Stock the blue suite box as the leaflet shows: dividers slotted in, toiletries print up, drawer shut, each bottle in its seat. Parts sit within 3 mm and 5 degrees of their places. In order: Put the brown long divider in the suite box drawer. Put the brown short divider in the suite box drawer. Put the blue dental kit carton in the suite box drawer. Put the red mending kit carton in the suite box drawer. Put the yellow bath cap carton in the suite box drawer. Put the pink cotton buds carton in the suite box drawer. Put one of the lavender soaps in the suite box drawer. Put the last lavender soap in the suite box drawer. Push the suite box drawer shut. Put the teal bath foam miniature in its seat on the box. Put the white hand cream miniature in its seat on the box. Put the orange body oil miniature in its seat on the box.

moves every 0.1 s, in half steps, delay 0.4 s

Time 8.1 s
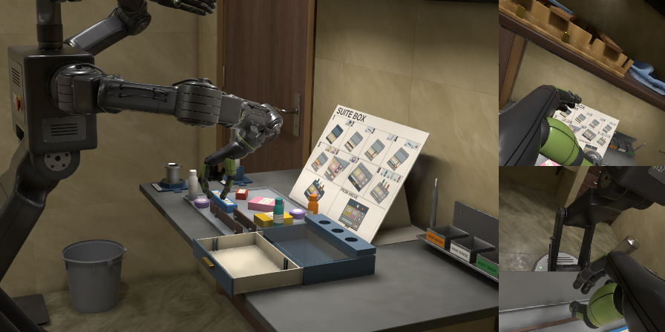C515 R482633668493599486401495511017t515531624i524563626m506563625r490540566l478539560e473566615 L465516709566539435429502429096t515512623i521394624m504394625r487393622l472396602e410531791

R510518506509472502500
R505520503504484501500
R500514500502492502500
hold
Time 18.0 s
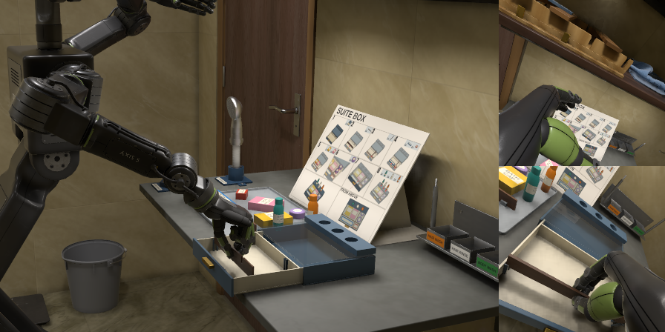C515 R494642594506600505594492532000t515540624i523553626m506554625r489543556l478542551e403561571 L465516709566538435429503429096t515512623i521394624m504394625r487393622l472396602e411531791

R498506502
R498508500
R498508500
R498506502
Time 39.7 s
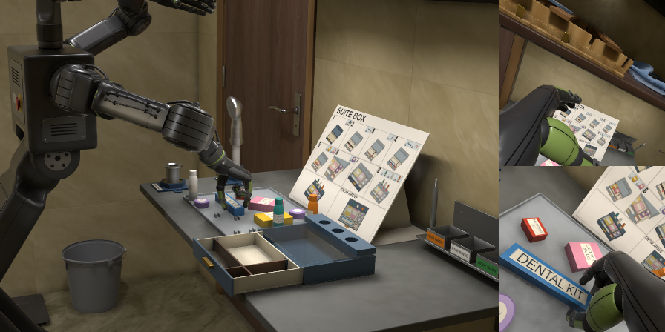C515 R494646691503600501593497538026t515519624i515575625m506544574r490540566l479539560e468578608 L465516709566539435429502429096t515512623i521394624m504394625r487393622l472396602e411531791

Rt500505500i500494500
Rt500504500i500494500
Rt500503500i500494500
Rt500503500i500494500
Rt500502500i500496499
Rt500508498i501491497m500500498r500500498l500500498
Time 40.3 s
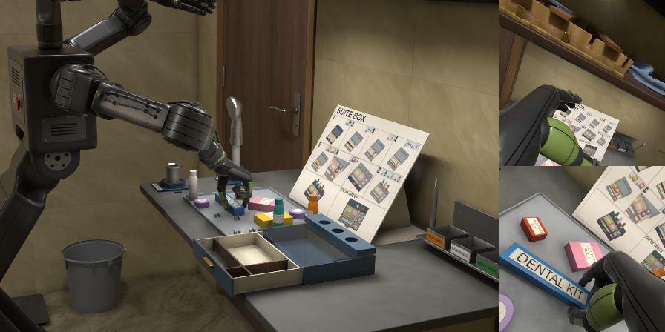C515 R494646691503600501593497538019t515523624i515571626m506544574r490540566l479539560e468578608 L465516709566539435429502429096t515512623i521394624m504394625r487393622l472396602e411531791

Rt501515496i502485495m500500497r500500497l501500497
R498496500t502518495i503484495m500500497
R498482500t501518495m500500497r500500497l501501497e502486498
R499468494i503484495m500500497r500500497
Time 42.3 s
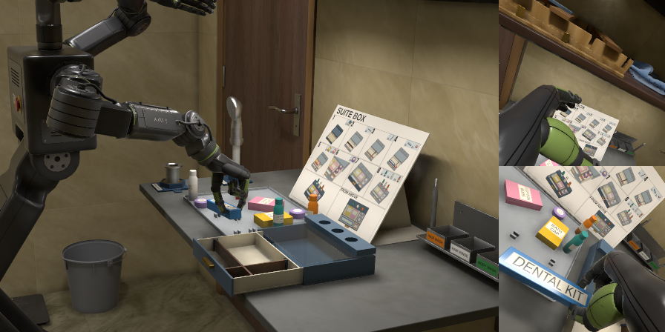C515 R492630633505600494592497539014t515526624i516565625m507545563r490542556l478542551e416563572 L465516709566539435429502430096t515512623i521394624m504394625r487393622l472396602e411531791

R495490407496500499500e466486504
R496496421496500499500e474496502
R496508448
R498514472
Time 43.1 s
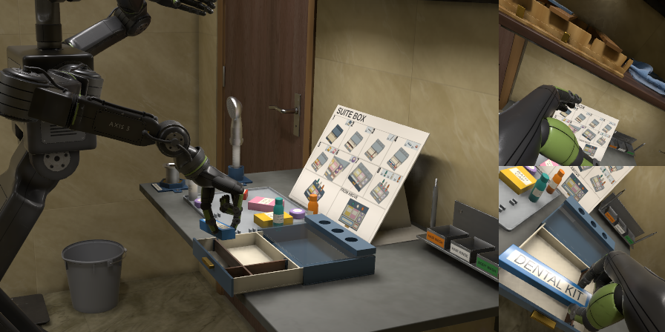C515 R489627591507599489592498538014t516527624i516566625m507545563r490543556l478542551e394556572 L465516709566538435429503430096t515512623i521394624m504394625r487393622l472396602e411531791

hold
hold
R499498504
hold
hold
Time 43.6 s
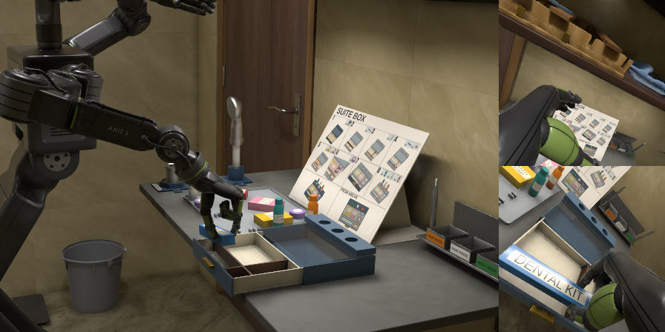C515 R489629589507599489592498538014t516527624i516566625m507545563r490543556l478542551e394557572 L465516709566538435429503429096t515512623i521394624m504394625r487393622l472396602e411531791

hold
R500508500496498501500
R502518500492498502500
R502524502
R500526502496500501500
R500526500
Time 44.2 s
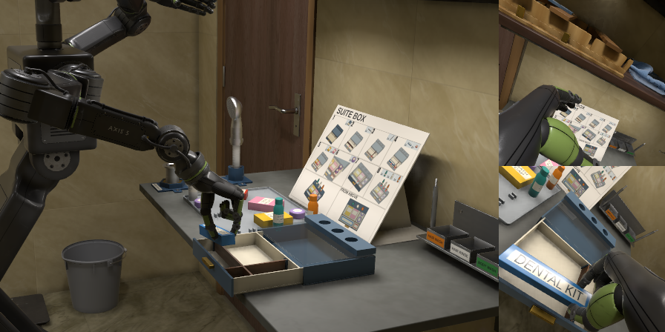C515 R490629590507599489592498538014t516527624i516566625m507545563r490543556l478542551e395557572 L465516709566538435429503429096t515512623i521394624m504394625r487393622l472396602e411531791

R498522502
R498516502
R498510500
hold
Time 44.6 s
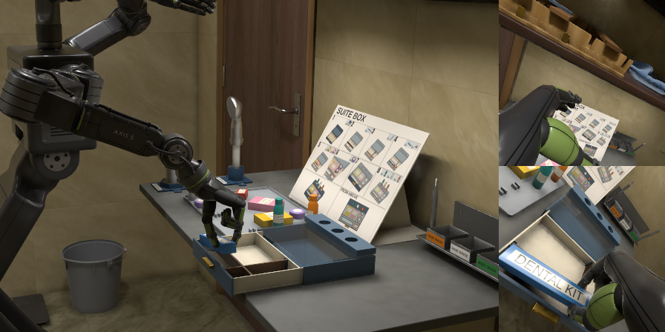C515 R490634589506599485592500539014t516527624i516566625m507545563r490543556l478542551e398556572 L465516709566539435429503429096t515512623i521394624m504394625r487393622l472396602e411531791

hold
hold
R497498505
hold
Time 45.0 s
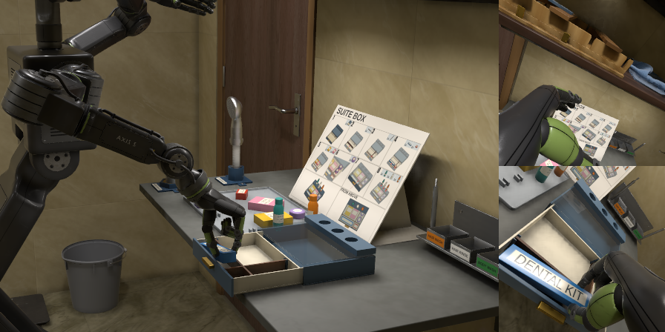C515 R490638589506599484592501539014t516527624i516566625m507545563r490543556l478542551e400557572 L465516709566538435429503429096t515512623i521394624m504394625r487393622l472396602e411531791

hold
hold
R498496502t501509498i501492498
Rt499500500i500499500
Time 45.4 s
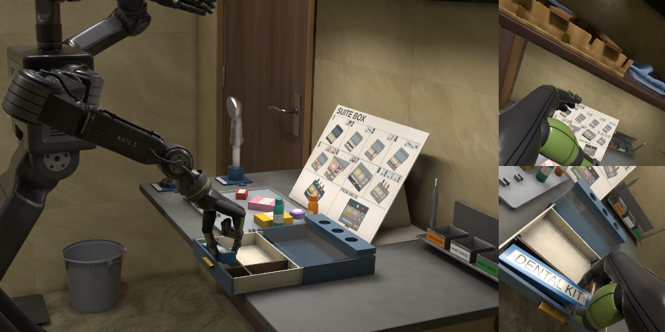C515 R490639589506599484592501539014t516527624i516566625m507545563r490543556l478542551e400557572 L465516709566538435429503429096t515512623i521394624m504394625r487393622l472396602e411531791

R498496502t500498500i500502500
Rt500496500i500504500
Rt500490500i500510500m500499503r500499502l500499501
R498496502t500488500i500513500m500499506r501497503l501498505
R498486502t499491500i499509500r500498506l500499503
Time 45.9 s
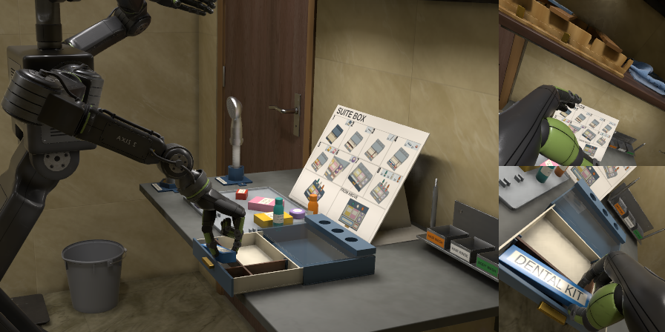C515 R490638590506599484592501539016t516525624i516567625m507545563r490543556l478542551e400557572 L465516709566538435429503429096t515512623i521394624m504394625r487393622l472396602e411531791

R499474504t499496500m500500506r500499504l501498505
R499462515500498500500m500500506l500499504
R499456533500494500500r500500502
R499458560500486500500t500501500r500500502e502504500
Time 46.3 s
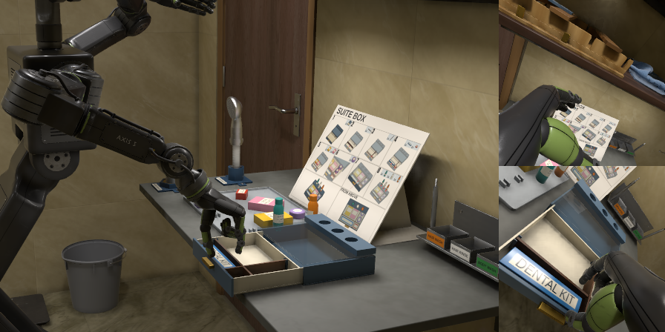C515 R490638590506599484592501539031t516515624i516578626m507544567r490541558l478541554e400557572 L465516709566538435429503429096t515512623i521394624m504394625r487393622l472396602e411531791

R503464584500482500500r500500502l501500501
R504470598500480500500r500500502l501500501
R503476602500478500500r500500502
R503480604502478500500r500500502
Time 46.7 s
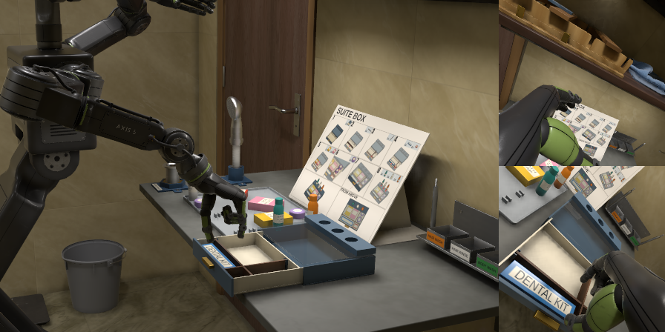C515 R490630595507599484591501542034t515513624i515580625m507544573r490540562l478539558e398555572 L465516709566538435429503429096t515512623i521394624m504394625r487393622l472396602e411531791

R503484604502478500500
R504488606500476500500e564522504
R504490606500476500500
R503490604502478500500
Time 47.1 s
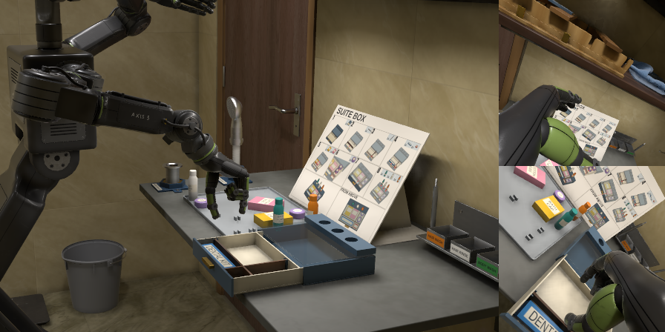C515 R491624616509599486583500556034t515513624i515580625m507544574r490540565l479539559e404556572 L465516709566538435429503429096t515512623i521394624m504394625r487393622l472396602e411531791

R501494604502478500500
R501498604500478500500
R503498604500478500500
R503500604502478500500
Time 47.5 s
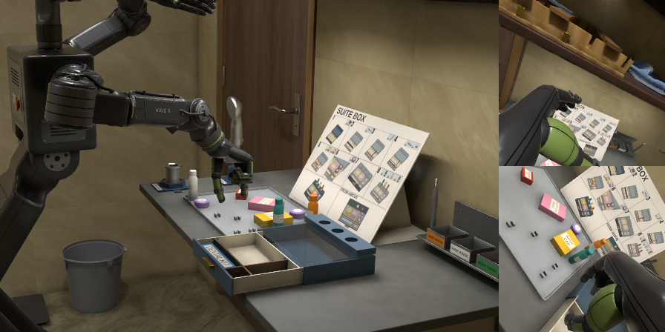C515 R493622639511599488571500570034t515513624i515580625m507544574r490540566l479539559e418560573 L465516709566539435429502429096t515512623i521394624m504394625r487393622l472396602e411531791

R503502604502478500500
R501504604502476500500
R501506604502476498500
R501508604502478498500e576516573
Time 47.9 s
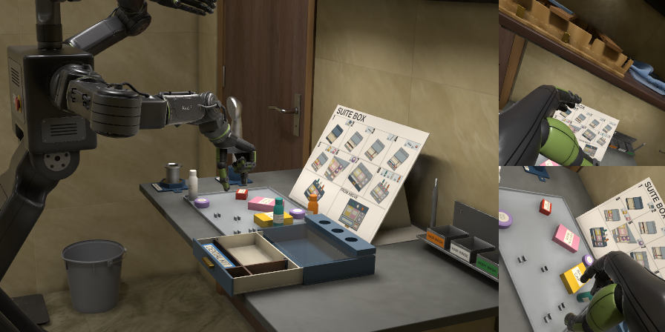C515 R494622662513599490559500581034t515513624i515580625m507544574r490540566l479539559e437565579 L465516709566539435429502429096t515512623i521394624m504394625r487393622l472396602e411531791

R503512602502478500500e568516575
R503514602502478500500e561520578
R501518602502478500500
R502520600502478498500
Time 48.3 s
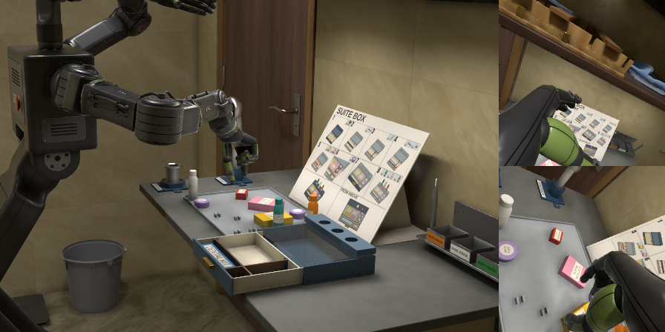C515 R495624685515599494543499590034t515513624i515580625m507544574r490540566l479539559e456571592 L466516709566539435429502429096t515512623i521394624m504394625r487393622l472396602e411531791

R501526594502480498500
R500528582502482500500
R501530566502486500500
R499530541502492498500
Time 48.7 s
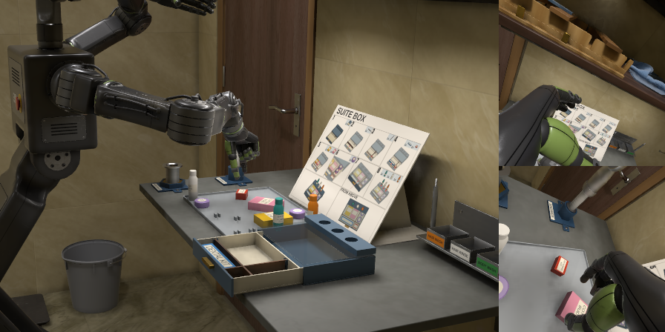C515 R497628708515599497527499596034t515513624i515580625m507544574r490540566l479539559e470575609 L466516709566539435429502429096t515512623i521394624m504394625r487393622l472396602e411531791

R498528519500496498500
R497516505
R498504500
hold
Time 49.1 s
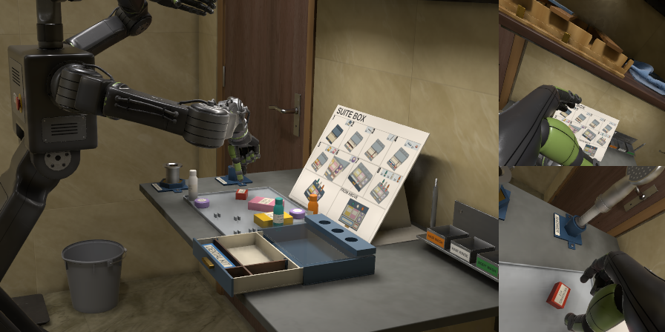C515 R497635725515599499516498599034t515513624i515580625m507544574r490540566l479539559e477580626 L466516710566539435429502429096t515512623i521394624m504394625r487393622l472396602e411531790

hold
R498508498502500500500
R498522498
R498528498
R498528500
